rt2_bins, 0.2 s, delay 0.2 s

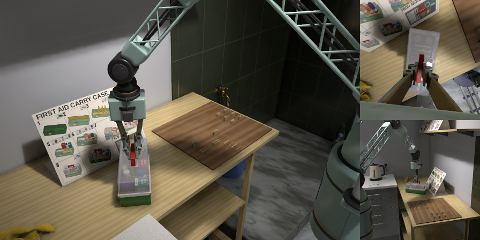R 661 523 150, 0 0 -100, -59 -81 0, 14. Camera -123 1015 847, 62 -58 -52, -69 -73 0

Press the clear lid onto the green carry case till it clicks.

0 128 128 126 128 128 128 220
